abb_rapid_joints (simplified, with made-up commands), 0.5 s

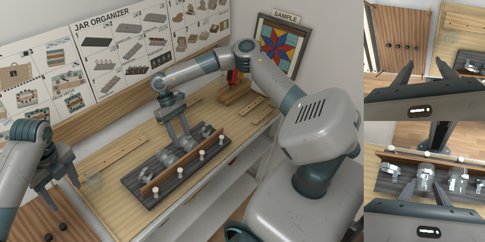R joints 104 22 -115 84 -51 89 53, 551 -121 73, -49 0 -87, 0 100 0, 57. L joints 102 58 -85 106 100 -102 65, 564 356 184, 0 0 -100, 26 -97 0, 77. Torso joints 617. Base. Camera 13 413 887, 52 -51 -68, -70 -71 0
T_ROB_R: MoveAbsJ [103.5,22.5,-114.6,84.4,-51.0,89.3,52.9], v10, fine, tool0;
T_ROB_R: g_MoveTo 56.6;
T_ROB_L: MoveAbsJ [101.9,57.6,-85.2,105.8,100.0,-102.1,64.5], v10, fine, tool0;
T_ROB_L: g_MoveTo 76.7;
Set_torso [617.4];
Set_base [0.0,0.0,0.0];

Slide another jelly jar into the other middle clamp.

T_ROB_R: MoveAbsJ [103.7,23.0,-114.5,85.9,-51.0,88.8,53.8], v20, fine, tool0;
T_ROB_R: g_MoveTo 46.8;
